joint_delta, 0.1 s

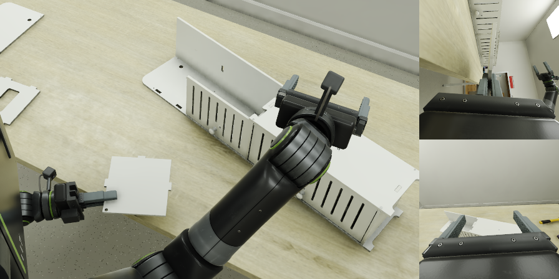R joints 42 -17 96 25 -72 153, 648 90 485, 62 72 -29, 76 -65 0, 110. L joints -31 6 71 -15 55 -82, 286 273 64, 99 -15 5, -7 -14 99, 6. Torso joints 842. Camera 242 -442 1096, 23 61 -76, 95 -30 5

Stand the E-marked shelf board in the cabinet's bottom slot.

R500500501500500500500 L497562522444510545494
